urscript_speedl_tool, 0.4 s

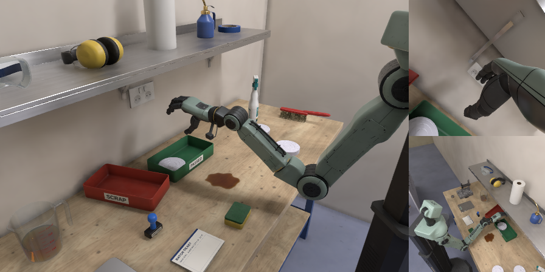R -101 503 1099, -53 68 50, -63 -71 30, 86, tips 20 4 149, 27 109 150, 5 109 150, -16 110 145. Camera 742, 0 46 89, 100 0 0

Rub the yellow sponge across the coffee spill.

speedl(in_tool([0.100, -0.179, -0.105, 0.25, -0.28, -0.28]), a=5)
rq_move(80)
set_thumb([0.000, 0.004, 0.000])
set_index([0.000, -0.005, 0.000])
set_middle([0.000, -0.009, -0.001])
set_ring([0.000, -0.010, 0.000])
